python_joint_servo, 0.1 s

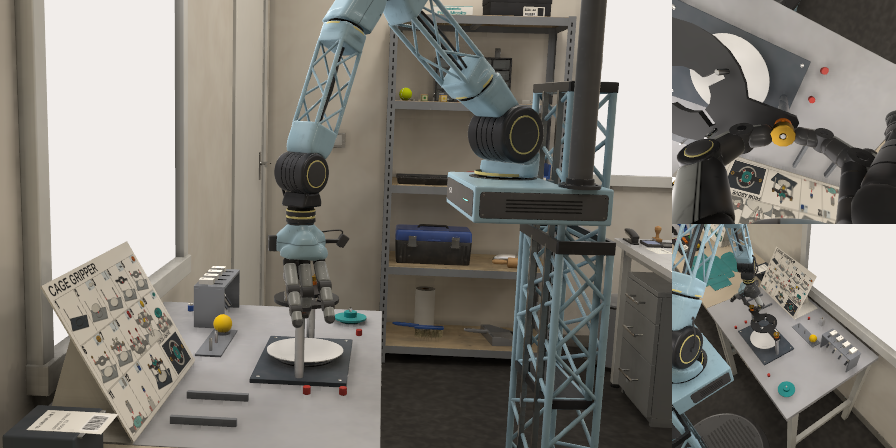R joints -28 43 8 115 -14 23 -58, 541 328 157, 0 0 -100, -25 97 0, 22, tips 0 -25 157, 30 126 155, 0 21 159, -30 119 162. Torso joints 651. Base. Camera 515 1873 574, -3 -99 -15, -100 2 3
arm.servo_j([-0.490, 0.757, 0.134, 2.010, -0.244, 0.393, -1.008])
arm.gripper.move(0.022)
arm.move_thumb(0.000, -0.025, 0.157)
arm.move_index(0.030, 0.126, 0.155)
arm.move_middle(0.000, 0.021, 0.159)
arm.move_ring(-0.030, 0.119, 0.162)
torso.move(0.651)
base.move(0.000, 0.000, 0.000)

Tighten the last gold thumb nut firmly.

arm.servo_j([-0.578, 0.749, 0.024, 2.015, -0.041, 0.378, -0.685])
arm.gripper.move(0.007)
arm.move_thumb(0.000, -0.011, 0.150)
arm.move_middle(0.000, -0.003, 0.146)
arm.move_ring(-0.030, 0.121, 0.160)
